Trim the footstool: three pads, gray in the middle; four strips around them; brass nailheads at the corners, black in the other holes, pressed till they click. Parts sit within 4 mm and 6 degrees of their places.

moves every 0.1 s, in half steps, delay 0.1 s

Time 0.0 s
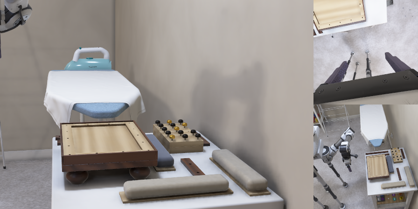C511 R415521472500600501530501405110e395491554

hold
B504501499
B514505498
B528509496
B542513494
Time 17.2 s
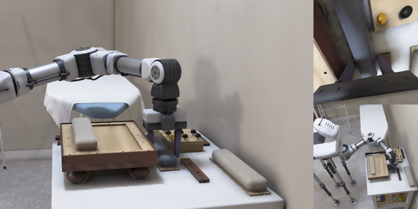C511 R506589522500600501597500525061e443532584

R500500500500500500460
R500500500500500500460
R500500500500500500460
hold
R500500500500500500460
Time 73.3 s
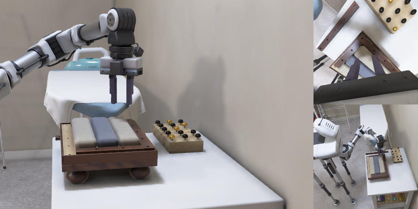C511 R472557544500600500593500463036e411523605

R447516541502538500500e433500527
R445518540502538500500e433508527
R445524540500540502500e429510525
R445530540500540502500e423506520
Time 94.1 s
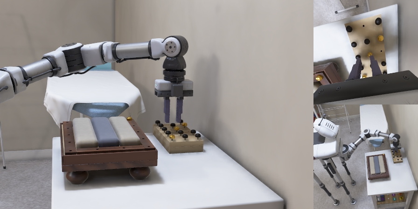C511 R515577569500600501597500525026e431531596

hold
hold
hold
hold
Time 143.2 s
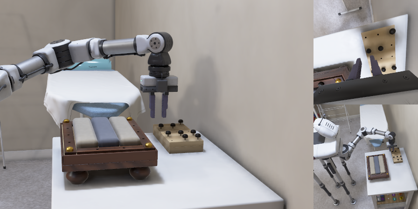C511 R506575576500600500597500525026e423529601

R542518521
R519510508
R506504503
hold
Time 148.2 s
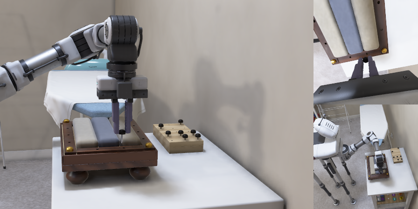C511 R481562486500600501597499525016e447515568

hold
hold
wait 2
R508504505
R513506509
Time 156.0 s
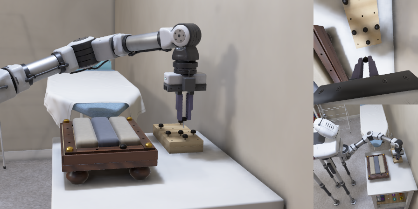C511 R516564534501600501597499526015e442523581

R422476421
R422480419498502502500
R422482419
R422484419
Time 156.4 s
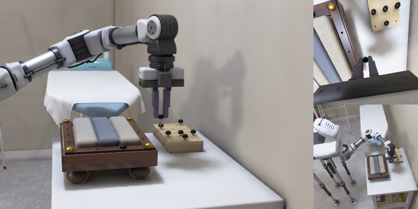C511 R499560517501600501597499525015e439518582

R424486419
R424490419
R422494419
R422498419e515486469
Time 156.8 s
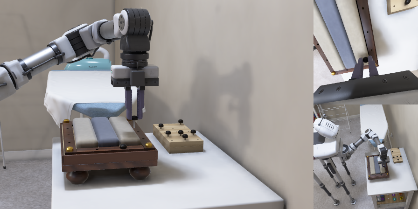C511 R483558500500600501597499525015e440513577

R424502421e532512465
R435508431e531518469
R448514444e523508470
R467516466
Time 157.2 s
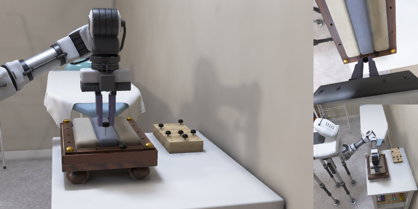C511 R469559485500600501597499525015e446515570

R486516484
R496512496
hold
hold
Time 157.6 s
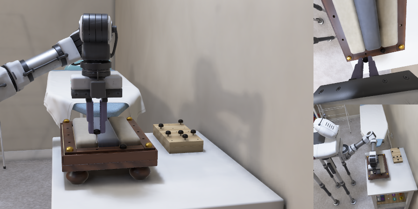C511 R467562483500600500597500525015e447515569

hold
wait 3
R502506502
R502512502
R500520502
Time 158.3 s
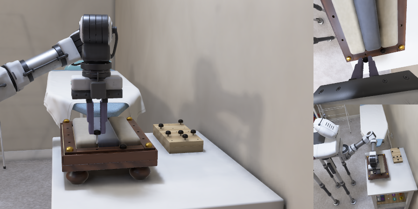C511 R467563483500600500597500525015e447516570

R500526500
R500526498
R498524498
R498522500
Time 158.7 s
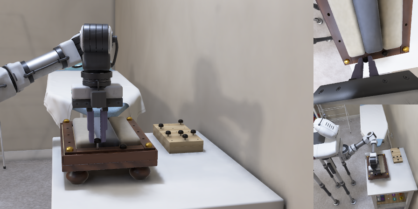C511 R467568483500600501597500525015e448518570

R500520500
hold
hold
R500500500
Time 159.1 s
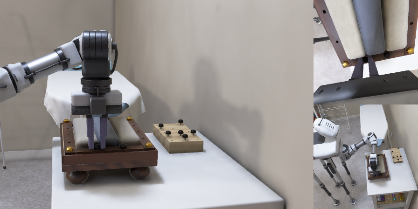C511 R467571483500600500597500525015e448519570

hold
R500502500
R500516500
R500528500
R500530500
R500522502
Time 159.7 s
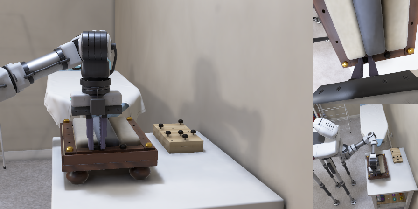C511 R467572483501600500597499525016e448520570

R500510502
R502496502502500502510
R500494502
R500494500
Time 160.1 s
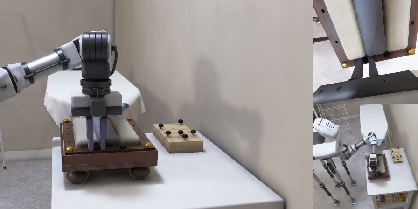C511 R467571483499600501597500525016e448519570

hold
hold
hold
hold
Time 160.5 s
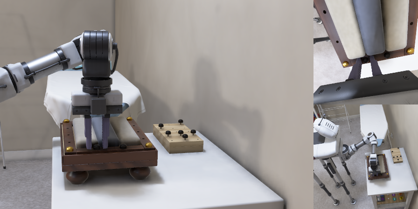C511 R467571483500600501597500525026e448519570

hold
R500488500
R500480500500500500481
R500484500
hold
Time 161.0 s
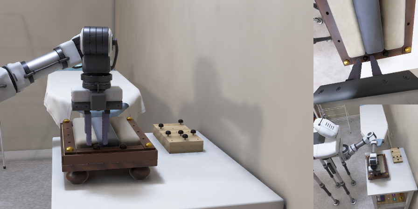C511 R467568483500600501597500525026e448518570

hold
hold
hold
R500502500
R500510500
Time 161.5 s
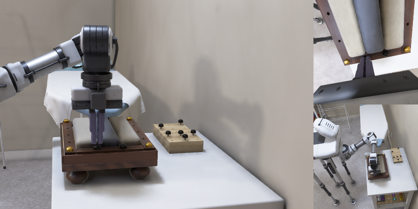C511 R467568483500600501597500525003e448518570

R500522500
R500528500
R500536500
R500538500
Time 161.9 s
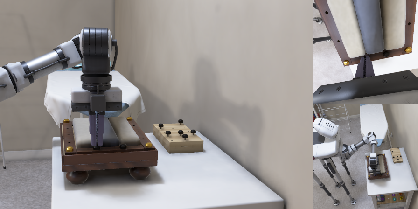C511 R467569483500600500597500525003e448518570

hold
hold
R500522500
R500504500
R500488500
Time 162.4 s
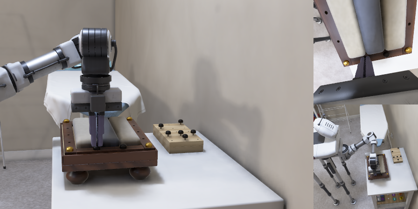C511 R467569483500600501597500525003e448518570

R502470502500502500523
R512464517500508500500
R528470535500516500500
R548482557500526500500
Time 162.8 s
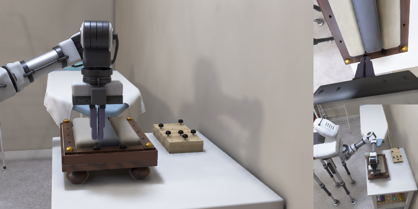C511 R469564486500600501598500521017e446517572

R559490573500534500500
R564498581500538500500
R566502582500540498500
R566508580500540498500e480518534
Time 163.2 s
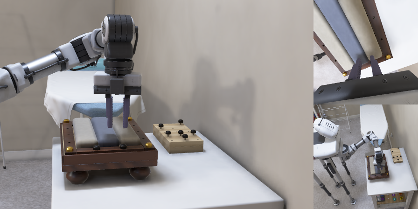C511 R481562501499600500600501496026e443524581

R564512579500540500500e477502530
R564516581500540500500
R566518582502538498500
R566524582502538498500e488512517
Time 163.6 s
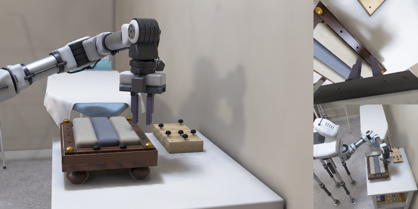C511 R495564518499600500595501467026e439527586

R564524579500540500500e487498513
R564524581500540500500e495506508
R564526579500540498500
R564528579500540498500
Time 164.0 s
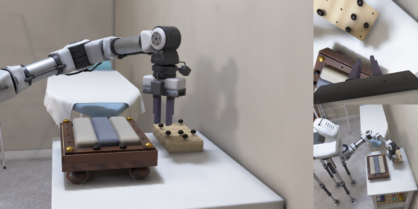C511 R508569536499600500581501442026e438529588

R566526580502540498500
R566526580502540500500
R562524577502538500500
R549520564500530498500
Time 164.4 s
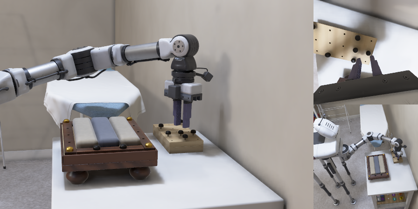C511 R522575553499600500561501421026e442533586

R535514544500522498500
R520508522500512498500
R507502507
R502500500
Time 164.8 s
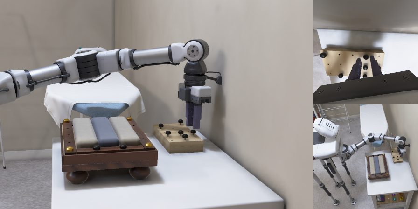C511 R528578562500600500550500413026e443535584

hold
hold
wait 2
R500510498
R500518496500502500500
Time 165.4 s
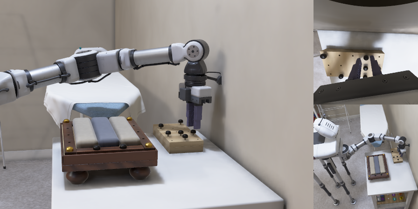C511 R529578561500600500550500413026e443535584

R500518498
R500512498
hold
hold
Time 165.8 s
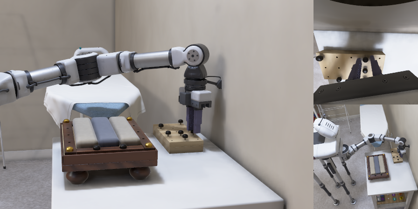C511 R529581561500600500549500413026e443536585

R500500500500500500474
hold
hold
hold
hold
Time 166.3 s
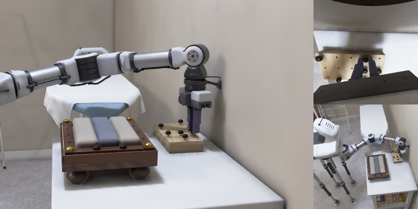C511 R529581561500600500549500413016e443536585

hold
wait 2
R500480500
R498460500
R488452495500502500500
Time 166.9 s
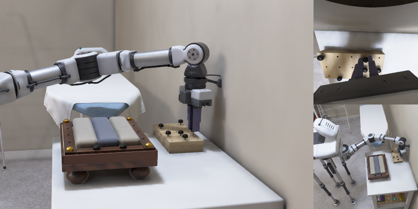C511 R529577561500600500549500413016e443534584

R475456487500504500500
R452460477500508500500
R429466466500512502500
R414470459500514502500
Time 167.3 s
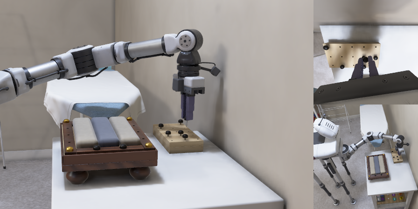C511 R519568556500600501544501410016e438530589

R406474454500516500500e448466537
R404478453500516500500e444458532
R404482453500516502500
R406486454498516502500
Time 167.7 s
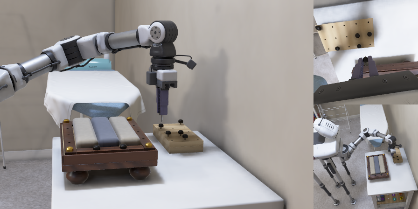C511 R499564546501600501534501406016e427523596

R414488459498514502500
R435488469500510502500
R458492479500508502500
R479496490
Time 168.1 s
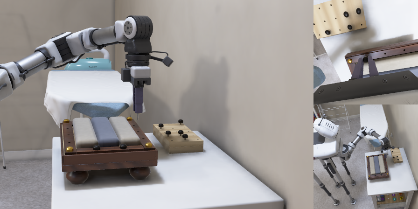C511 R485561539500600501525501403016e421522599

hold
R500500500
hold
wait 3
R502506498
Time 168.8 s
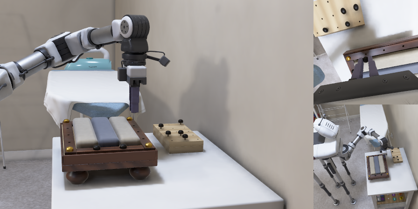C511 R484561539500600501525501403016e421522599

R502514498
R500524498
R498528498
R498528498
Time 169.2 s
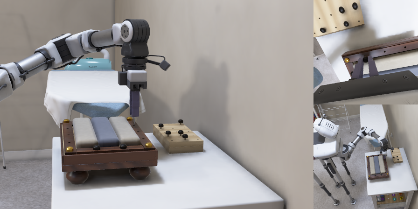C511 R484566538500600501525501403016e422524600

R500526500
R500522502
R500518502
R500512500
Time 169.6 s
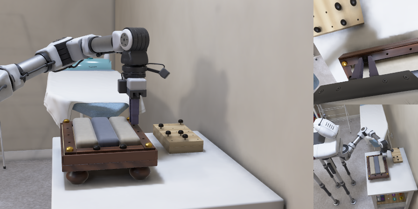C511 R484571539500600501525501403016e422526601

hold
hold
R500518500
R500532500
R500532500
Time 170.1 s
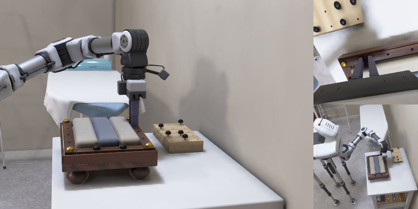C511 R484571539500600501525501403016e421527601

R502524500
R502512498
R502498498500500500510
R502496498
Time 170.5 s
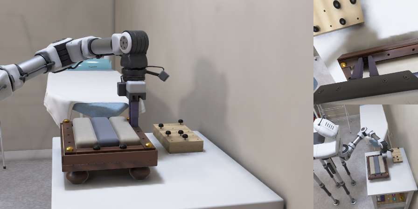C511 R484572539500600501525501403016e422527601

hold
hold
R500500500
hold
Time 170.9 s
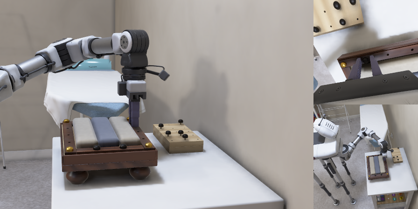C511 R484571538500600501525501403026e422526601

hold
hold
R500488502
R500476502500500500481
hold
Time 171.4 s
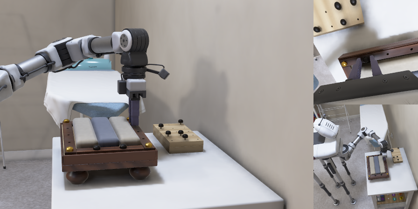C511 R484569539500600501525501403026e421525601

R500494500
R500500500
hold
hold
